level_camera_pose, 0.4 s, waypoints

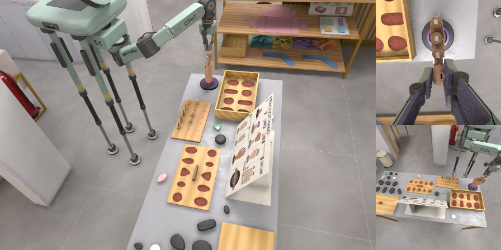R 34 876 1336, 0 100 -1, -95 0 30, 15. Base. Camera 1125, -7 75 65, 100 10 0
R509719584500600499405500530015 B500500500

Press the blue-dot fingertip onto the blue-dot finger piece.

R509723584500600499405500530000
